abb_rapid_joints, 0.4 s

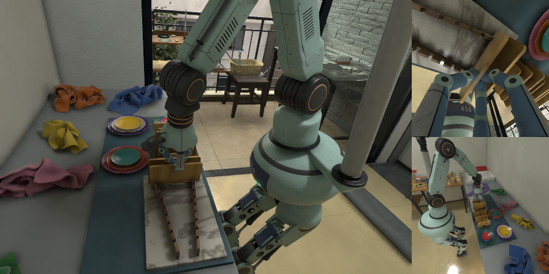R joints -20 13 122 -19 42 125, 353 94 117, 0 -17 -98, 0 -98 17, 2, tips 0 -12 146, 6 5 145, -5 5 145. Torso joints 243. Base. Camera 440 627 548, -24 -81 -53, -97 23 9
MoveAbsJ [-20.4,13.1,121.7,-18.9,41.8,125.2], vmax, fine, tool0;
g_MoveTo 1.6;
Set_thumb [0.0,-11.8,146.4];
Set_index [6.0,4.9,144.6];
Set_middle [-5.1,4.8,145.1];
Set_torso [243.3];
Set_base [0.0,0.0,0.0];

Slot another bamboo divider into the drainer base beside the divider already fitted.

MoveAbsJ [-14.4,11.0,124.4,-7.9,36.4,110.8], vmax, fine, tool0;
g_MoveTo 3.3;
Set_thumb [0.0,4.9,137.4];
Set_index [-9.5,-5.9,132.7];
Set_middle [11.4,-7.0,132.2];
Set_base [-0.2,-0.1,0.0];
